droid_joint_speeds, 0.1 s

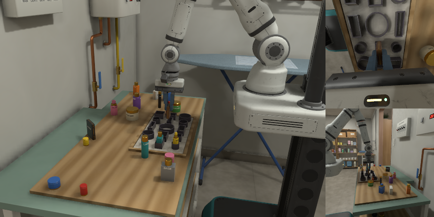R joints -7 32 134 2 14 94, 429 47 102, 0 1 -100, 100 2 0, 11. Torso joints 527. Base. Camera 236 1168 544, 18 -91 -37, -98 -20 2

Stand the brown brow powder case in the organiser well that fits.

[0.11, 0.01, 0.05, 0.12, -0.07, -0.18, 0.92, 0.000, 0.000, 0.000, 0.00]
